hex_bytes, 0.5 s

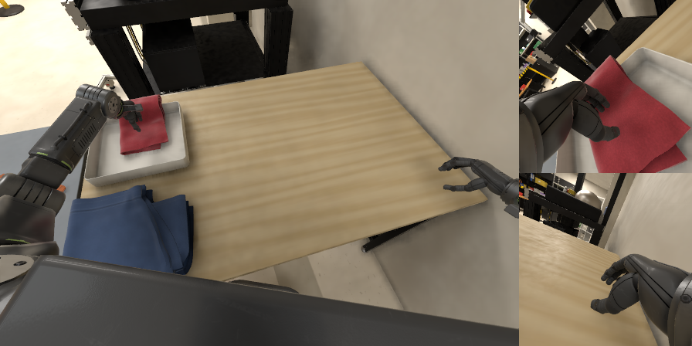R 502 501 297, -40 86 32, -7 -37 93, 37, tips 13 15 105, 17 64 106, 4 64 106, -11 64 102, -23 66 92. L -416 542 536, 0 100 0, 26 0 -97, 36, tips 13 -15 105, 18 -63 105, 3 -64 105, -10 -64 102, -23 -66 91. Base. Head 8 58. Camera 603, 0 85 53, 100 0 0

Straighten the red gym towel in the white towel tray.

8008008008008008008A58008008008008008008008008008008008008008008007FF7FA8518008008008BD800800800800800800800800800800800800800800800800800800800800
